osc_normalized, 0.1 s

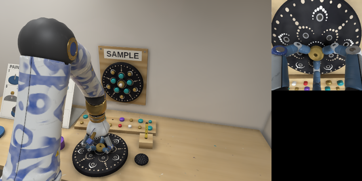R 411 92 831, -1 0 -100, 23 97 0, 32, tips 0 -26 131, 20 11 130, -21 12 131. Base. Camera -44 -263 1377, 82 36 -44, 41 -91 1

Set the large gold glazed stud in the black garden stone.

[0.000, 0.000, 0.000, 0.000, 0.000, 0.000, 0.75, 0.000, 0.000, 0.000, 0.000, 0.000, 0.000, 0.000, 0.000, 0.000, 0.000, 0.000, 0.000]
